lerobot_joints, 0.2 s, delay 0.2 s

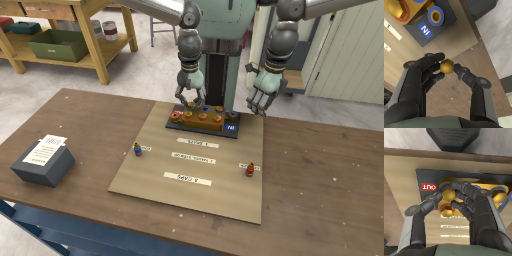R joints 107 15 -109 126 -69 5 101, 366 -33 76, 0 0 -100, -14 99 0, 23, tips 0 -19 145, 23 14 145, 0 21 147, -23 11 145. L joints 117 53 -116 137 -73 6 132, 392 221 118, 5 -4 -100, -77 63 -7, 23, tips 0 19 145, 23 -15 145, 0 -21 147, -23 -13 145. Torso joints 743. Base. Camera 1013 140 618, -68 -18 -71, -24 97 -2
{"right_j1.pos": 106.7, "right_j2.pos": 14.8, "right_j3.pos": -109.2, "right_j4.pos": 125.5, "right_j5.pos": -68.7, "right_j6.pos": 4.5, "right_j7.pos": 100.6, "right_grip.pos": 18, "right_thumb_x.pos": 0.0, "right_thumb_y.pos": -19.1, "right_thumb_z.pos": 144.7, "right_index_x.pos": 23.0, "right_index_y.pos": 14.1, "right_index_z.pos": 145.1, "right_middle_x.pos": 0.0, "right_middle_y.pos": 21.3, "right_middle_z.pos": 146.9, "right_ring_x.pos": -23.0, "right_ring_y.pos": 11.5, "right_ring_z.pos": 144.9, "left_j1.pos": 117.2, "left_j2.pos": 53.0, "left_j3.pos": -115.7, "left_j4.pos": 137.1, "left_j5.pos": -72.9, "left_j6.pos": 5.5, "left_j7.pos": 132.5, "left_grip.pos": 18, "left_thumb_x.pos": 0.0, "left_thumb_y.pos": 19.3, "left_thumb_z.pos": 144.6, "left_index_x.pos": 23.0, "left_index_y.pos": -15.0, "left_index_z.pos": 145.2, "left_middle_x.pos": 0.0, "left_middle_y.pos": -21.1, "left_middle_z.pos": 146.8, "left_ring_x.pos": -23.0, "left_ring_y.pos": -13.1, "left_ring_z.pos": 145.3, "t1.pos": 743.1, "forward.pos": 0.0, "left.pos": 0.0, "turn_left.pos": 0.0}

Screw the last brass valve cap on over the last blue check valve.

{"right_j1.pos": 104.5, "right_j2.pos": 15.3, "right_j3.pos": -107.0, "right_j4.pos": 125.5, "right_j5.pos": -71.0, "right_j6.pos": 3.7, "right_j7.pos": 139.9, "right_grip.pos": 6, "right_thumb_x.pos": 0.0, "right_thumb_y.pos": -17.0, "right_thumb_z.pos": 143.7, "right_index_x.pos": 23.0, "right_index_y.pos": 13.1, "right_index_z.pos": 145.1, "right_middle_x.pos": 0.0, "right_middle_y.pos": 19.4, "right_middle_z.pos": 145.9, "right_ring_x.pos": -23.0, "right_ring_y.pos": 12.0, "right_ring_z.pos": 144.9, "left_j1.pos": 117.1, "left_j2.pos": 53.0, "left_j3.pos": -115.8, "left_j4.pos": 137.1, "left_j5.pos": -72.9, "left_j6.pos": 5.5, "left_j7.pos": 132.4, "left_grip.pos": 6, "left_thumb_x.pos": 0.0, "left_thumb_y.pos": 13.9, "left_thumb_z.pos": 142.4, "left_index_x.pos": 23.0, "left_index_y.pos": -15.5, "left_index_z.pos": 145.0, "left_middle_x.pos": 0.0, "left_middle_y.pos": -12.1, "left_middle_z.pos": 144.0, "left_ring_x.pos": -23.0, "left_ring_y.pos": -13.4, "left_ring_z.pos": 145.4, "t1.pos": 743.6, "forward.pos": 0.0, "left.pos": 0.1, "turn_left.pos": 0.0}
